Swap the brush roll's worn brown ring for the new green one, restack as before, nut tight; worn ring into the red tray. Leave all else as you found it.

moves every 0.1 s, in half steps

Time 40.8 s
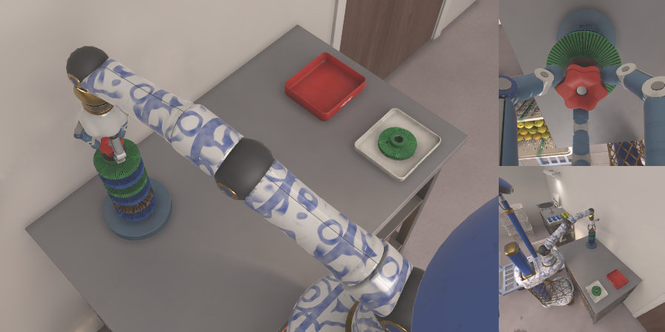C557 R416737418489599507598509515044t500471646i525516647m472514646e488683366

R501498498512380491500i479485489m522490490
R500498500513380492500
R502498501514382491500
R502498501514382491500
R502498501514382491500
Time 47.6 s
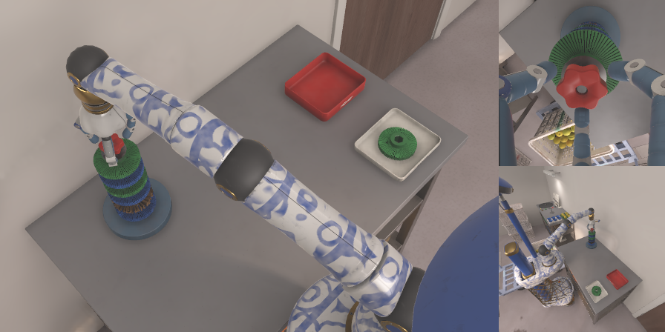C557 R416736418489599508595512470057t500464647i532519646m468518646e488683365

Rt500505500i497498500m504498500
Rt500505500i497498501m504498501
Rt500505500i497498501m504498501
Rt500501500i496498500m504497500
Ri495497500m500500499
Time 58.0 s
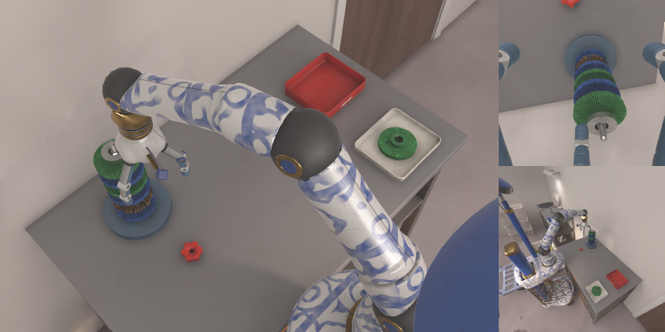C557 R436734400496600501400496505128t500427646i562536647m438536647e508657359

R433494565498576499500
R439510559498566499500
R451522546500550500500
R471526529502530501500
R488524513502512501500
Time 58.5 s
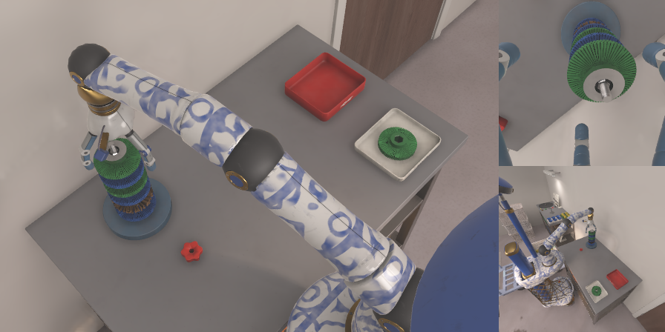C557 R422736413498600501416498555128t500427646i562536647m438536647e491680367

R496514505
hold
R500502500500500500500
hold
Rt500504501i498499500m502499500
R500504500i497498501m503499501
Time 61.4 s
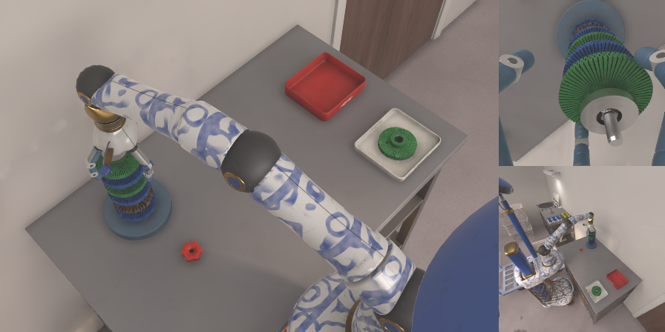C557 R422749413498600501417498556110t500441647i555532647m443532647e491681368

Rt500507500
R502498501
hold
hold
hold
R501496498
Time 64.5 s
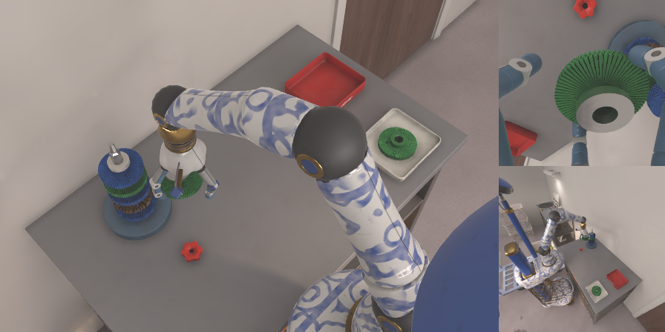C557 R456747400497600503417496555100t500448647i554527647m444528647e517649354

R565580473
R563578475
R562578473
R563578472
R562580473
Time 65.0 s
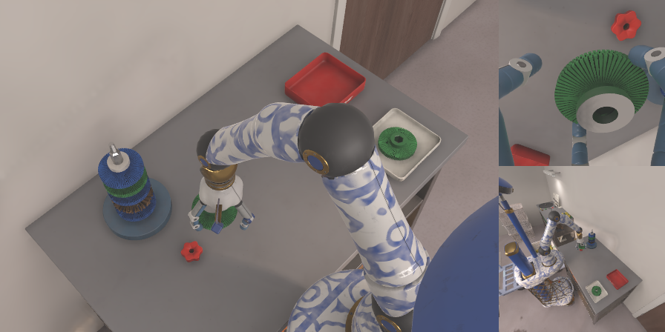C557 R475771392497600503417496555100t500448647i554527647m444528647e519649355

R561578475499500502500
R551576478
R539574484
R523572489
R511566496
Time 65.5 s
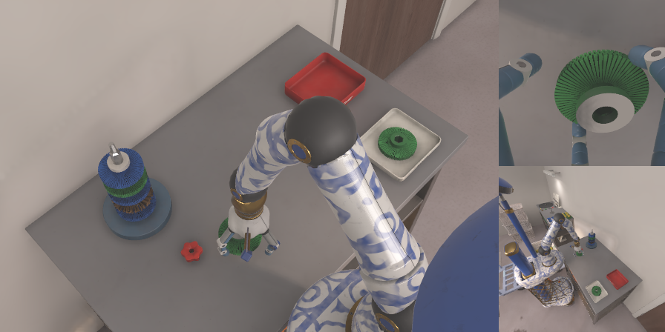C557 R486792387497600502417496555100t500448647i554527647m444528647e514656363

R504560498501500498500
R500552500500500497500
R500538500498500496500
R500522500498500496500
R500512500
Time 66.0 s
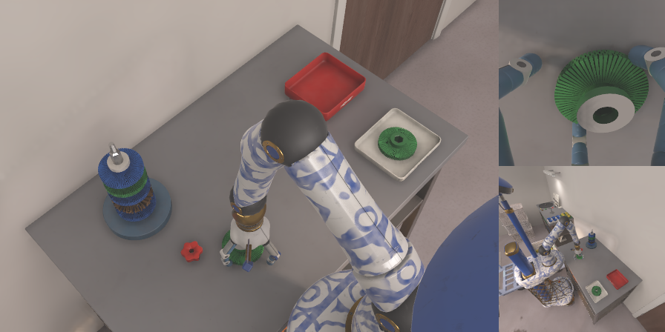C557 R487804387500600501417499555100t500448647i554527647m444528647e506665369

R500504500498500499500
hold
R500500500
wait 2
Rt500498500i490498500m510498500
Rt500492500i497502500m505501500
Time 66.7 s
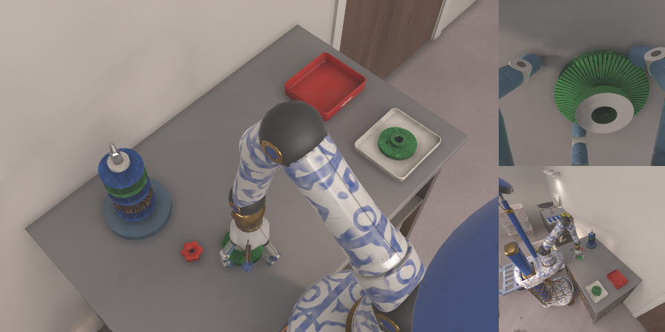C557 R487805387500600500417500555100t500448647i554526647m444528647e506665370

Rt500486500i504506500m498505500
Rt500485500i506507500m496506500
Rt500490499i506508499m496507499
Ri504505499m497504499
Ri501502500m499501500
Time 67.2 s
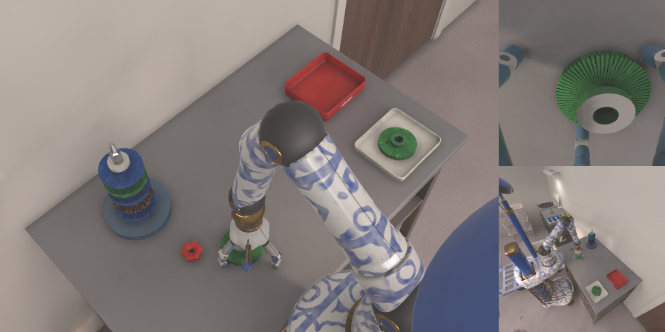C557 R487805387500600500417500555123t500431646i560535646m440535646e506665370

hold
hold
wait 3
R500490500t500497501i502501500m498501500
R500478500
R500454500t500498500i502501500
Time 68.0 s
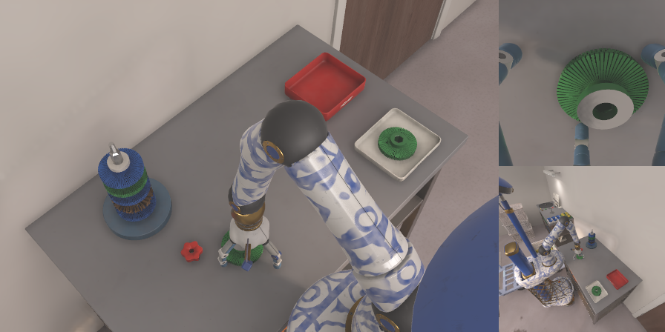C557 R487803387500600500417500555126t500428647i561536647m439535647e507664369

R497432500
R489420504
R477416511
R459414519500500500500
R445414524
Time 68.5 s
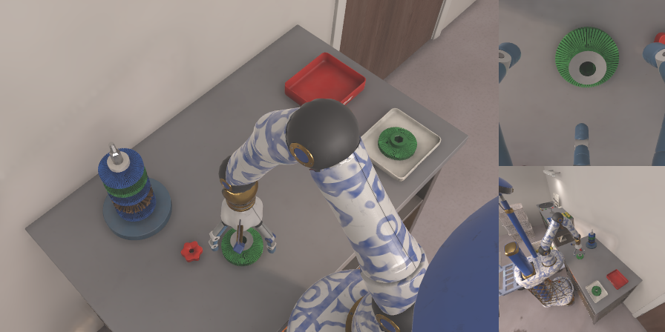C557 R482782389500600500417499555128t500428647i562536647m438536647e516652359

R438414527
R437416528
R436416530
R436416530502500501500
R435416527
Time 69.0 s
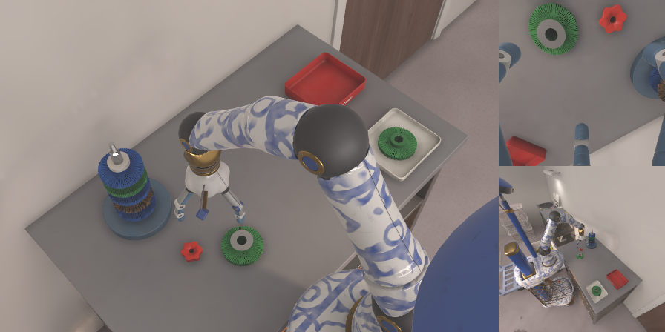C557 R467762396500600500417500555128t500428647i562536647m438536647e517650355

R435414527
R434416529
R433420530
R427432531502502501500
R421446533
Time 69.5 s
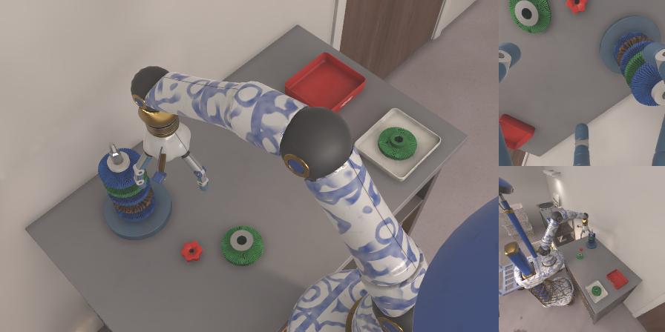C557 R450739403499600501417499555128t500428647i562536647m438536647e512654357

R408466537
R403484538500500503500
R409506535
R424524529
R451552519
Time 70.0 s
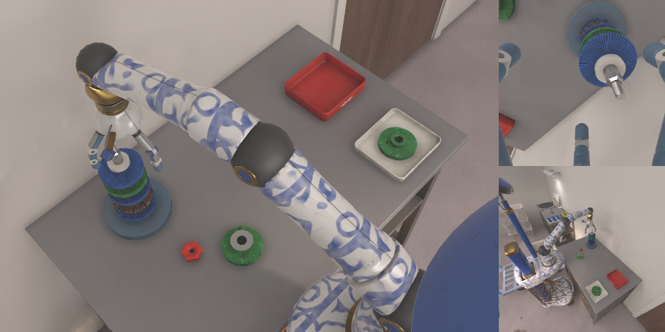C557 R425735412499600501417498556128t500428647i562536647m438536647e494676366

R476570509
R492560504
R497538500
R500518500
R500506500
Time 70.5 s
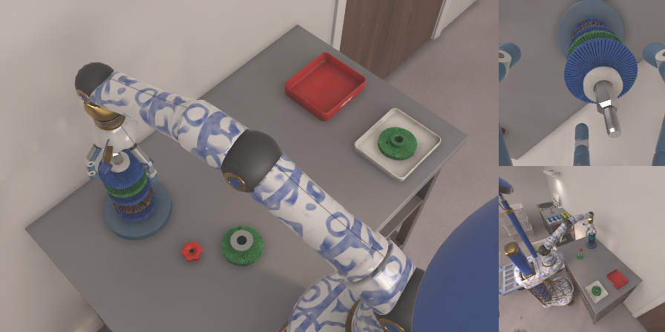C557 R422747413498600501417498556128t500428647i562536647m438536647e491680368

hold
hold
R500504500t500502500
R500512500t500506501i495497501m505497501
R500528500t500503500i499499500m501500500
R500540500i498499500m502499500
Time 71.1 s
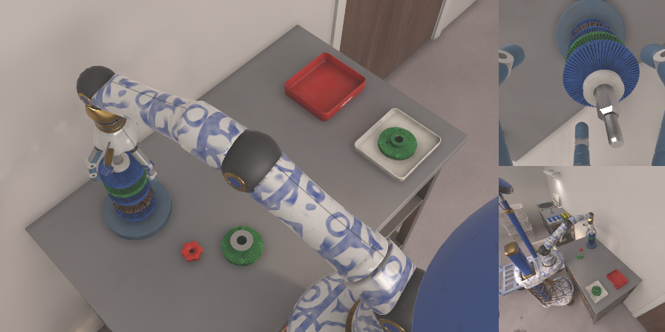C557 R422750413498600501417498556121t500432647i560535647m441534647e491681368

R500540500t500504501i495497501m505497501
R500534500t500499500i500500499m500500499
R500524500t500501500i497498500m502499500
R500514500t500497499i502501499m497502499
hold
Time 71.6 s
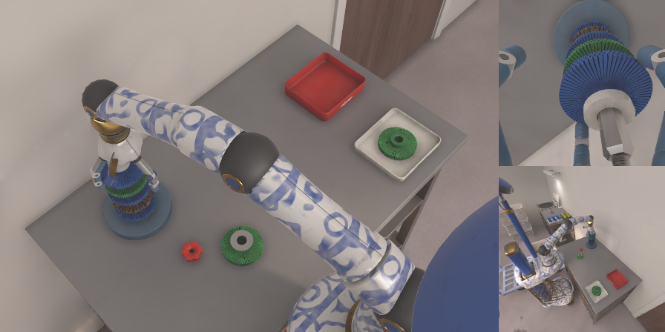C557 R422758413498600501417498556118t500433647i558533647m442533647e490683368

hold
hold
R501498498t500507500i495497500m505497500
R501496498i491495500m509494500
R501498498i496498500m509495500
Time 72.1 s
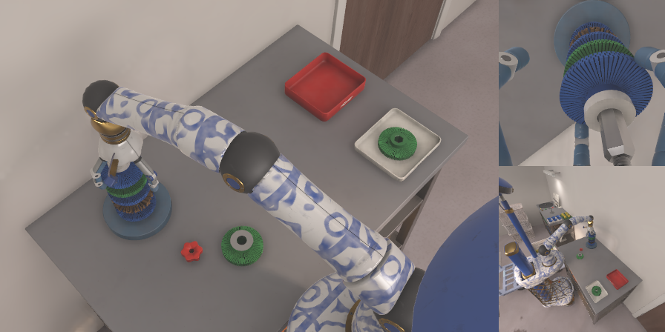C557 R422758413498600501417498556112t500437647i555532646m444532647e490682368

Ri501500500m499501500
R500500500i501501500
Rt500501500
Rt500503500
Rt500503500
Rt500503500
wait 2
Rt500497500i498499500m502499500
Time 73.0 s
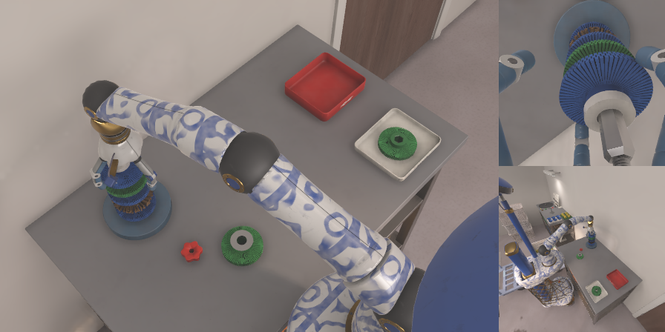C557 R422758413498600501417498556111t500441646i556533646m443533647e490682368

Rt500501501i493496501m507496501
Rt500499500i497499500m502499500
Rt500499500i497499500m502499500
Rt500502500i493496501m506497501
Rt500507500i488493501m512494501
Rt500508500i487493501m513493501
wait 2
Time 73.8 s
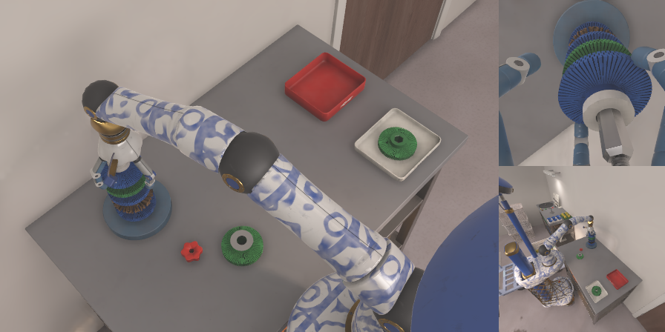C557 R422758413498600501417497556102t500447647i554529647m445531647e490682368

hold
hold
R501496498
R500490500500498500500
R500474500
R503458500500498500500
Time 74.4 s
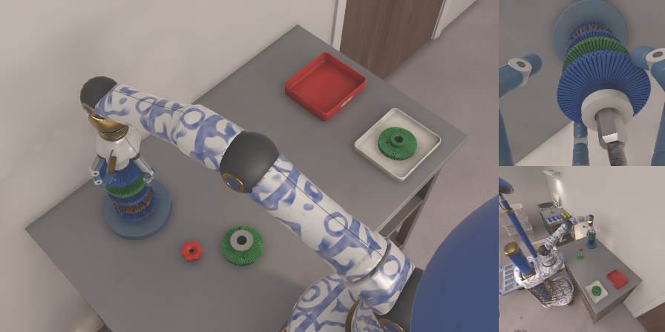C557 R421756414498600501416497555101t500448647i554528647m445530647e490682368

R501446498500498500500
R501440498
R501438498
R501440498
R500440500
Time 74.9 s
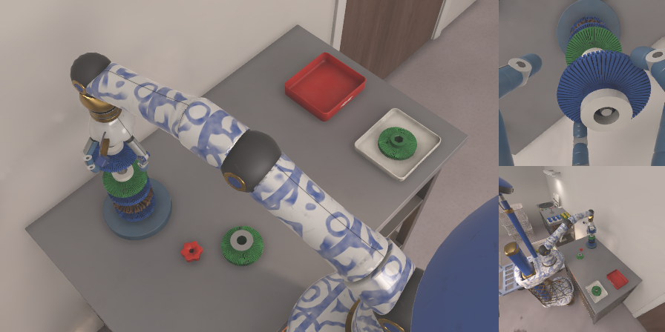C557 R422741413498600501416497554101t500448647i554528647m444529647e491681368

R500442500
R500456500
R501470498
R501484498
hold
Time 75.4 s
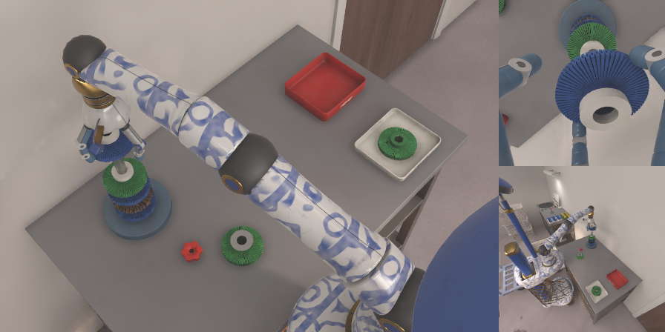C557 R422730413498600501416497554100t500448647i554527647m445528647e490683368

hold
hold
R507500508
R517500517
R534500535502500501500
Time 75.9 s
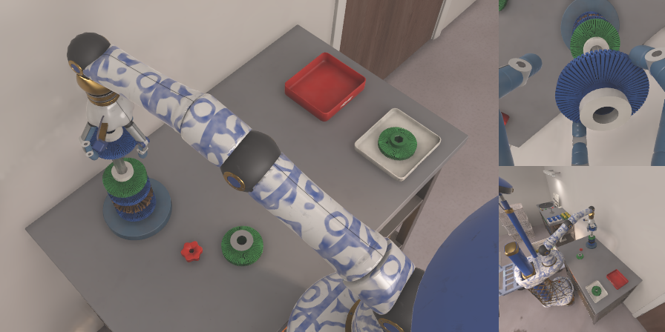C557 R423731415498600501416497554100t500448647i554527647m445528647e491682369

R550500550
R563502559500500503500
R565510563502500504500
R561528559
R552550551
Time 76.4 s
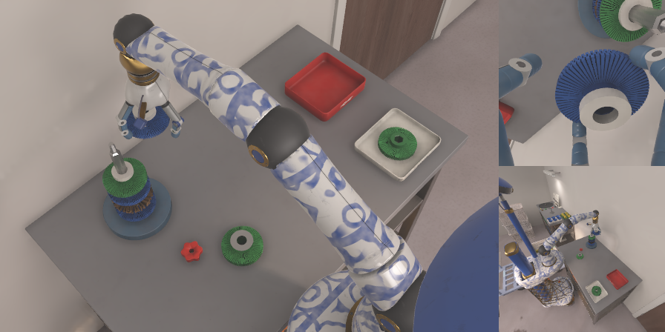C557 R439736431496600502416495554100t500448647i554527647m445528647e501674374

R545572543
R540586537
R537592534
R534594535
R535596533
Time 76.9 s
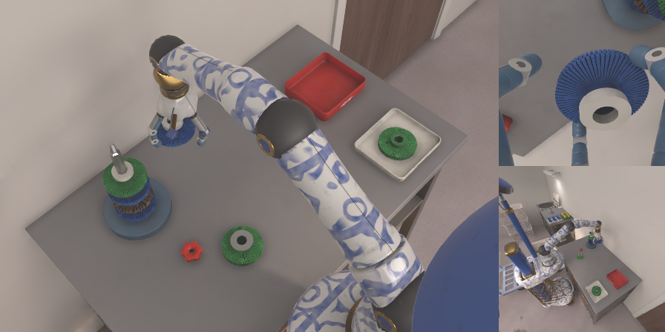C557 R449757440496600502416495554100t500448647i554527647m445528647e505677380

R535594533
R535594533
R532594531
R528590526
R522584521
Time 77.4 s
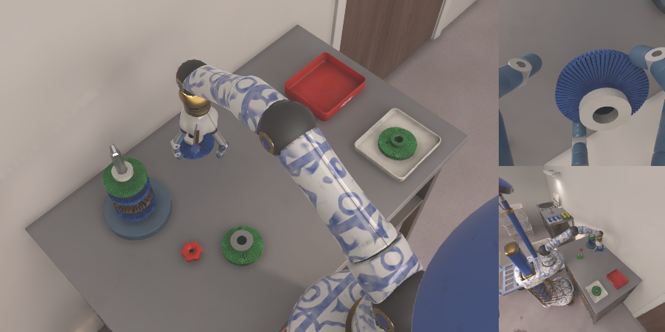C557 R457783449496600502416495554100t500448647i554527647m445528647e506688388

R515578513
R508572506
R502564501
R500554500500500497500
R498538499498500496500
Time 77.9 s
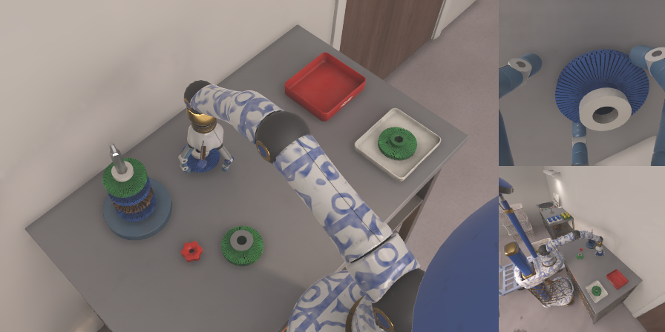C557 R459802451497600502416497554100t500448647i554527647m445528647e504700392

R498524499496500495500
R500512500498500496500
R500506500500500497500
R500502500
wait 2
Rt500498501i490498501m510498501
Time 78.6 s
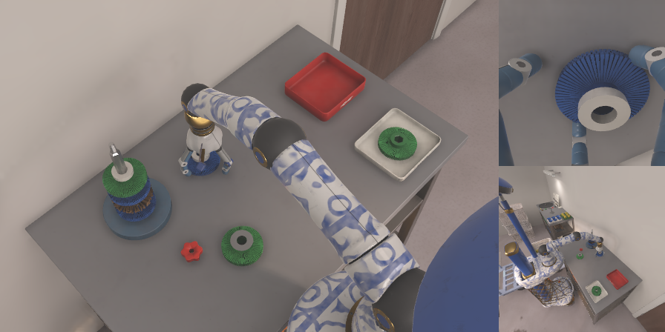C557 R459805451500600500416500554100t500448647i554527647m445528647e503705393

R500502500498500499500t500492501i496502501m504501501
Rt500486500i503506500m498505500
Rt500486499i506507499m496506499
Rt500490499i506507499m496507499
hold
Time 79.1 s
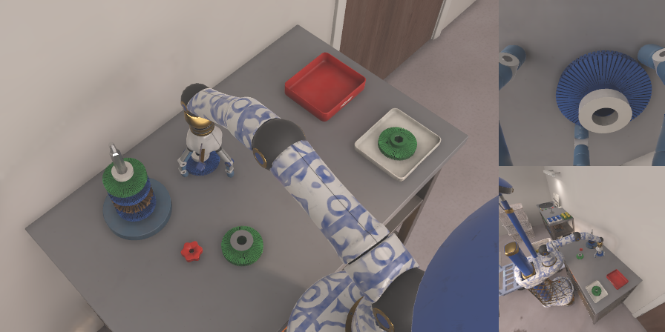C557 R459805451500600500416500554121t500432647i560534646m441534647e503706393

Ri501502500m498502500
hold
Ri499500500m500499500
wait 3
R500490500t500497500i503501500m497502500
R500478500
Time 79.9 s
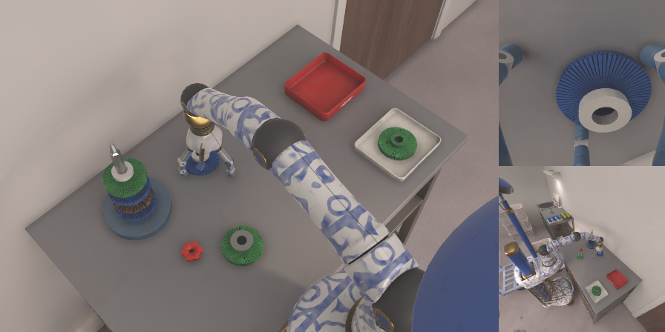C557 R459804451500600500416500554123t500430647i560535646m440535647e503706393

R500458500
R500440497
R499430487503500502500
R497428470504500505500
R495436446506500509500
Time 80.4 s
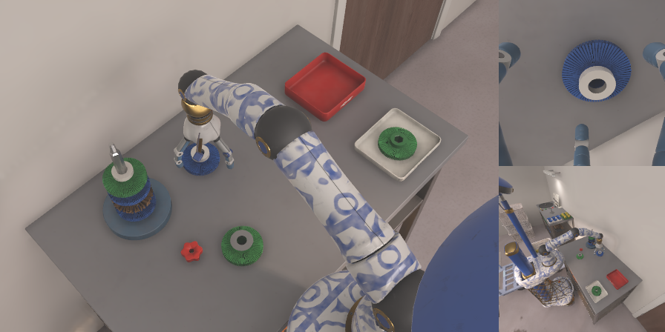C557 R459791449499600502416498554128t500428647i562536647m437536647e505691389

R493444425508500513500e516390445
R492448412510502517500e519392434
R493450408510502517500
R492452407510500517500
R492454407510500517500
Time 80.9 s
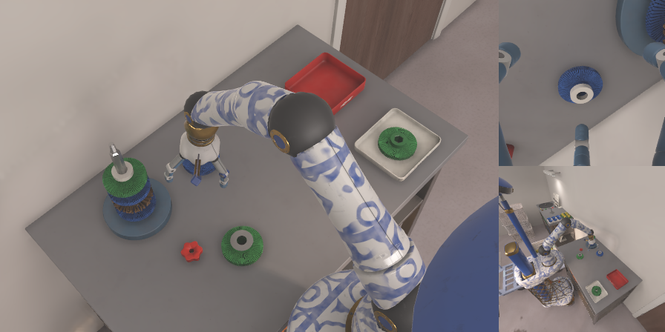C557 R456775426483598512418479554128t500428647i562536646m437536647e511664372

R493454405510502517500
R489454407510500517500
R478456419508500516500
R466460435508500513500
R448468459507500510500
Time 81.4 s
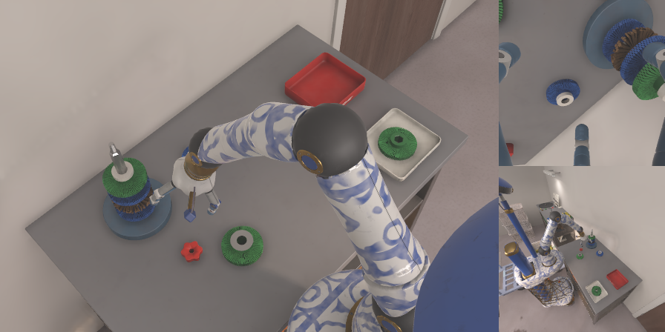C557 R451763404468592521423462551128t500428647i562536646m437536647e517650354

R437476481506500509500
R446486495
R466492499502500504500
R484496501
hold
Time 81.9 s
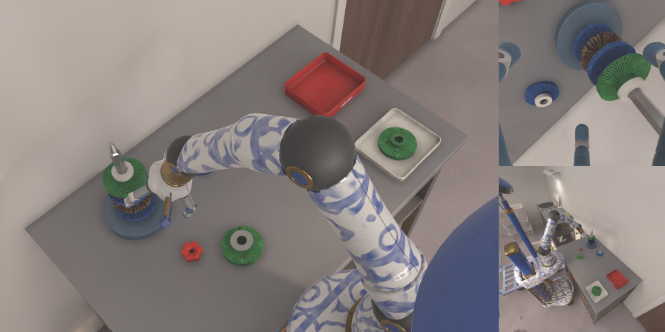C557 R439760401464590524425456550128t500428647i562536646m437536647e513651351

hold
hold
R498502503t500503500i498499500m502499500
R490508507t500507501i493496502m507496502
R478518516t500503500i498499500m502499500
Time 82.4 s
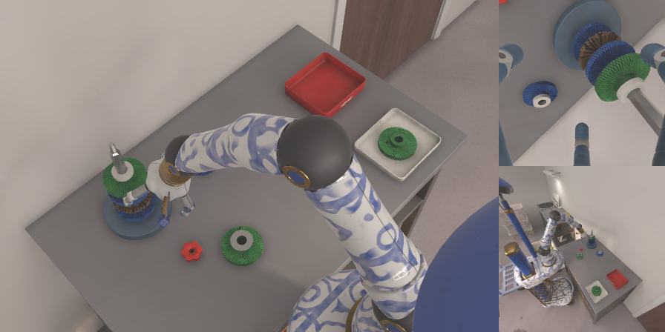C557 R438761402464590524425456550121t500432647i559534647m441534647e512651352

R467528525t500502501i497499501m502499501
R459534532t500504501i494497501m506497501
R456536532t500499499i501501499m499500499
R457534531t500500499i498499500m502499500
R460528528t500497499i504502499m496502499
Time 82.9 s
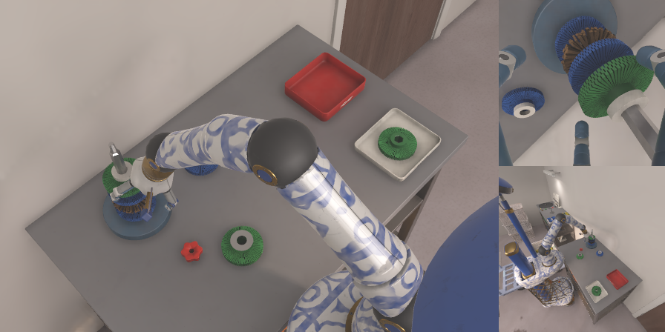C557 R427770411464590524425457550117t500433647i557533647m443533647e502661359

R467520521
R475512517
R484506511
R491504506
R496500502
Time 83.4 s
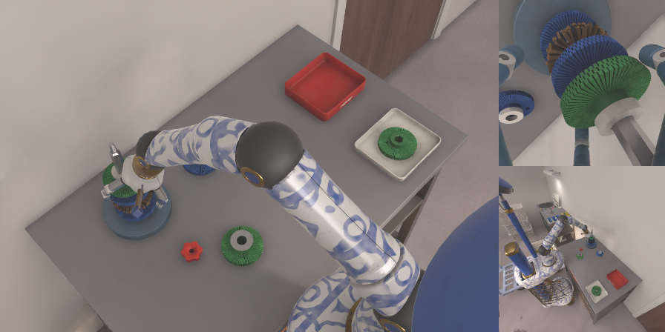C557 R422772414464590524425457550121t500431647i559534647m440534647e498667362

hold
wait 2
R501498498t500507500i496498500m504498500
R502498497i491495500m509495500
hold
Ri501501500m499500500
